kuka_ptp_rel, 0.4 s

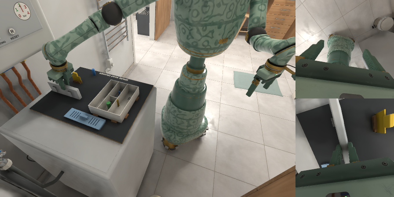R joints 140 125 -127 37 81 -79 88, -57 -813 87, -15 -15 -98, -67 74 -1, 19. L joints 28 -7 -35 85 65 -142 93, 411 17 110, 0 0 -100, 0 -100 0, 110. Torso joints 485. Base. Camera 671 -696 608, -63 31 -71, 44 90 0

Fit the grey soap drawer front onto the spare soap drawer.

R: PTP_REL {A1 -14.71, A2 10.59, A3 10.92, A4 32.11, A5 3.42, A6 -13.97, A7 20.68}
R: GRIP(0.2)
L: PTP_REL {A1 0.14, A2 0.08, A3 -0.18, A4 -0.39, A5 -0.23, A6 0.60, A7 -0.31}
SET_torso({t1 1.1})
